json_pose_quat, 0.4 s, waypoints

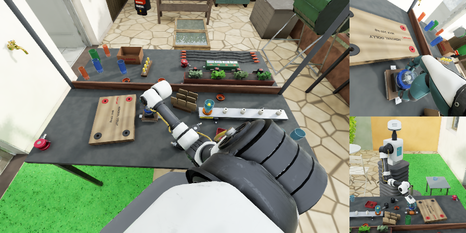R 527 -303 880, 0 -1 -100, 99 13 0, 62, tips 15 8 124, 24 85 125, 7 85 125, -10 40 66, -22 39 60. Base. Head -43 54. Camera 45 -54 1530, 43 -40 -81, -68 -73 0
{"arm": {"position": [0.527, -0.303, 0.880], "rotation": [0.002, 0.658, 0.753, -0.002], "gripper": 0.062, "thumb": [0.015, 0.008, 0.124], "index": [0.024, 0.085, 0.125], "middle": [0.007, 0.085, 0.125], "ring": [-0.010, 0.040, 0.066], "little": [-0.022, 0.039, 0.060]}, "base": [0.000, 0.000, 0.000], "head": [-0.750, 0.943]}

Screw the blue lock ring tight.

{"arm": {"position": [0.528, -0.303, 0.881], "rotation": [-0.002, 0.324, 0.946, 0.001], "gripper": 0.061, "thumb": [0.015, 0.010, 0.124], "index": [0.024, 0.083, 0.125], "middle": [0.007, 0.083, 0.125], "little": [-0.021, 0.040, 0.059]}, "base": [0.000, 0.000, 0.001]}
